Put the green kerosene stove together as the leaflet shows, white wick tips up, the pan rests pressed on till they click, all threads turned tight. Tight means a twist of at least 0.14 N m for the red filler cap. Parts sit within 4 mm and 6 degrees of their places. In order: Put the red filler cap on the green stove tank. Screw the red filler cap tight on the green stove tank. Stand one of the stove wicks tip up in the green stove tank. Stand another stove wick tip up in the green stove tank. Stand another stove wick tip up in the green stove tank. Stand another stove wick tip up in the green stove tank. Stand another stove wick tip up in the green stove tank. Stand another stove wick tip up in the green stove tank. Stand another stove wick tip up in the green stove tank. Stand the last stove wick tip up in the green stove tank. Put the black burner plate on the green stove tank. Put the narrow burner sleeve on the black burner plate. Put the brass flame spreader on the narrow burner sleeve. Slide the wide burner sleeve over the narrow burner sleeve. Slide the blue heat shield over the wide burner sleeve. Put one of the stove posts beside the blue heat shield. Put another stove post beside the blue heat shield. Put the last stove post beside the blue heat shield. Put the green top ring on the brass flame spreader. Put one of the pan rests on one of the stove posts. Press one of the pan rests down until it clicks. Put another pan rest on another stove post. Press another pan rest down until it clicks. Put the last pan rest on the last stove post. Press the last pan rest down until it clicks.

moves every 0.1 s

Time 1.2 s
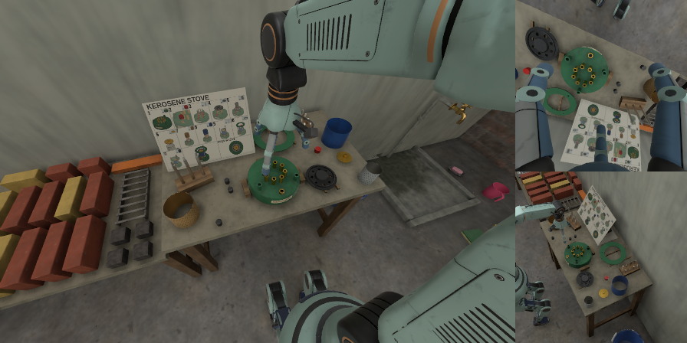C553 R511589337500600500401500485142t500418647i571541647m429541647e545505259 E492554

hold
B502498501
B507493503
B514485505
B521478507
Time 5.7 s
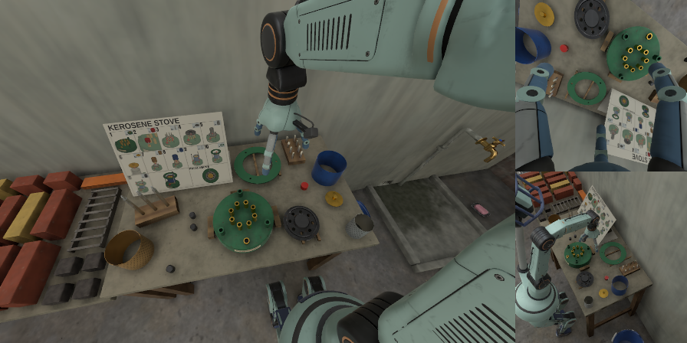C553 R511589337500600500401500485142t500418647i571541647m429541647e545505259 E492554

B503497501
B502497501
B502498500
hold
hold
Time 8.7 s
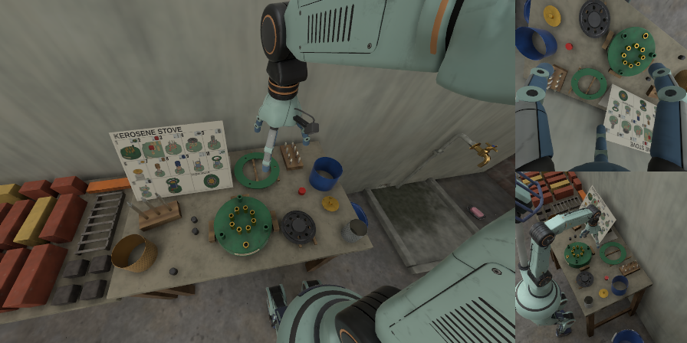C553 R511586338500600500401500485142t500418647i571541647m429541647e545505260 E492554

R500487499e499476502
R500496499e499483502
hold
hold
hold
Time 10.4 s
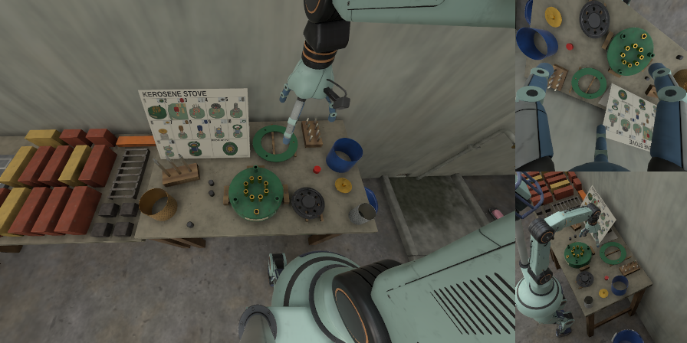C562 R526587338500600500400500500142t500418647i571541647m429541647e548501256 E500562

R503503501500498500500t500505500i495497500m505497500
R506507502500496500500t500512500i490494500m510494500
R510515503500494500500i490494500m510494500
R514522504500492500500t500509499i491495499m509495499
R515526504500491500500t500506500i491495500m509495500
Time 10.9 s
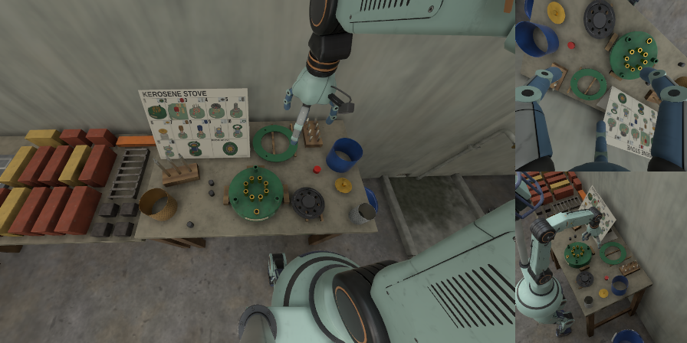C562 R531593339500600500400500491122t500431647i559534647m441534647e548502258 E500562

R514526505500491500500t500506500i490495500m510495500
R514527505500490500500t500506500i490494500m510494500
R514527504500490499500t500507500i490494500m510494500
R514527504501491499500t500508500i490494500m510494500
R513528504501491500500t500508500i490494500m510494500
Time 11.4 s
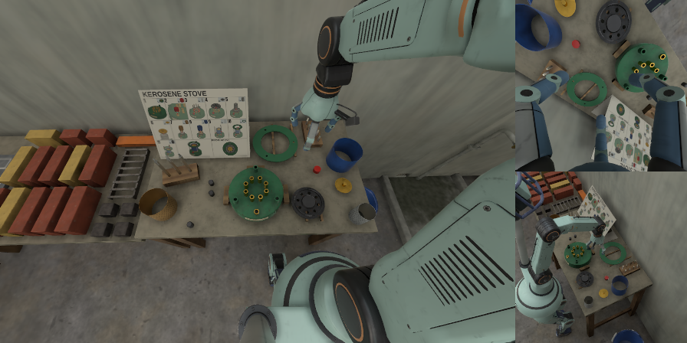C562 R538608341500600500404500473092t500441647i545526647m455526647e548504265 E500562

R513526504500491500500t500508500i490494500m510494500
R513527504500491500500t500508500i490494500m510494500
R513527504500491500500t500509500i489494500m511494500
R513527504500490500500t500511500i495497500m505497500
R513527503501491500500t500512500i495497500m505497500
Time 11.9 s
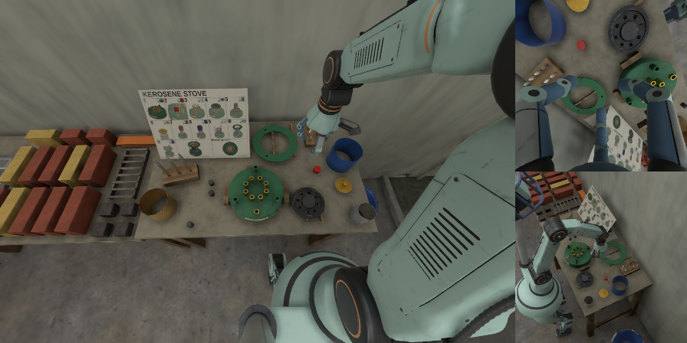C562 R545623343500600499410500457061t500455647i531518647m469518647e549507274 E500562

R513527503501491499500t500512500
R513527504500491499500t500504499i492496498m508496498
R512527504500491500500t500518494i475486489m525486489
R512527504500491500500t500506499i493496498m507496498
R513527504500491500500t500518495i484490492m516490492
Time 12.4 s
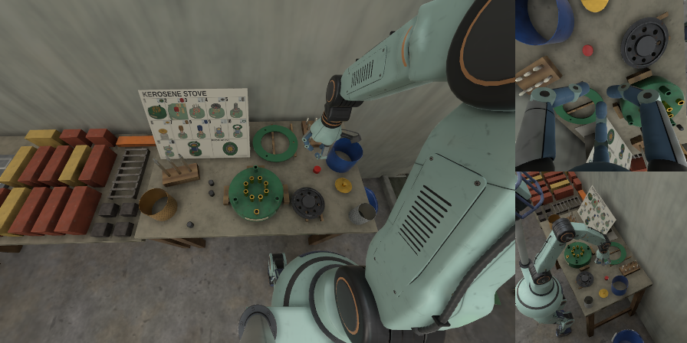C562 R552638345500600499419500442022t500474643i514508641m486508641e551513285 E500562

R513527504501490500500t500494503i514508505m486508505
R513528504501490500500
R512527503500491500500
R512528503500491499500
R511527504501491499500
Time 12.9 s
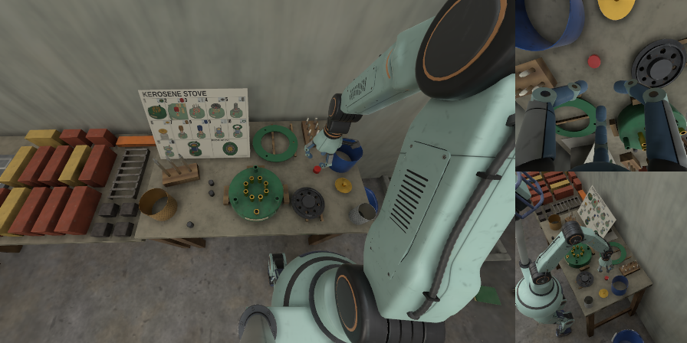C562 R559653347500600499431500428046t500468646i527515646m473515646e554520296 E500562

R512528504501491500500
R512528504500491500500
R511527503500491500500
R508524502500492500500
R505517502501494500500
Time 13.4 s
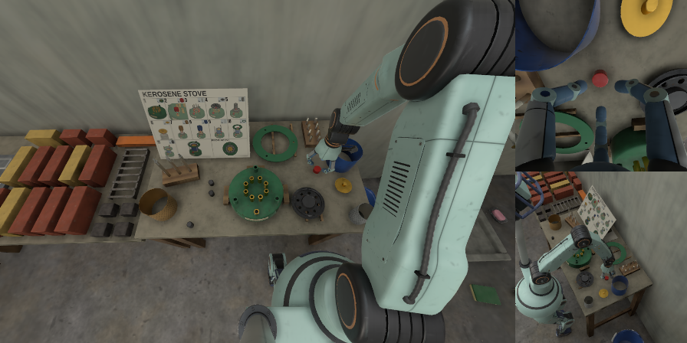C562 R565668349500600499443499418047t500468647i527516646m473516646e558530305 E500562

R502509500
hold
R500500500
hold
R500501500
